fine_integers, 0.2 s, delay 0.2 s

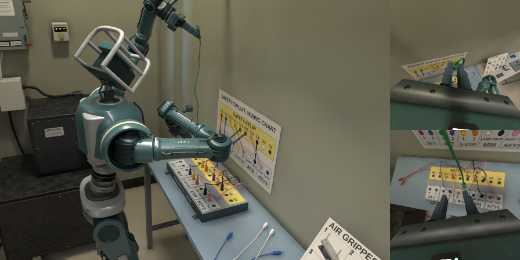R 362 5 1141, 55 20 -81, 35 -94 0, 36. L 402 42 1598, 74 -41 -53, -48 -88 0, 12. Base. Camera -130 -1184 1774, 37 83 -42, 92 -39 3
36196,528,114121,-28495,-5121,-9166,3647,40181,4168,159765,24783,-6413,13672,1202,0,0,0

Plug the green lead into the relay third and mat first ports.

39409,-1164,110640,-28515,-5091,-9033,3647,40189,4127,159772,24781,-6412,13675,0,-12,-10,-1
